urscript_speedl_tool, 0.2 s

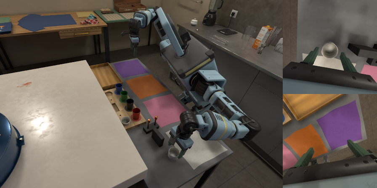R -21 597 1227, 0 100 0, -27 0 96, 110. L 224 743 455, -9 99 -5, -48 0 88, 70. Base. Camera 1604, 5 65 76, 100 -7 0

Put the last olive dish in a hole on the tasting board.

speedl(in_tool([0.000, 0.000, 0.000, 0.00, 0.00, 0.00]), a=5) # right
rq_move(0) # right
speedl(in_tool([-0.005, 0.005, 0.074, 0.00, 0.00, 0.00]), a=5) # left
rq_move(93) # left
set_base([0.000, 0.000, 0.00])
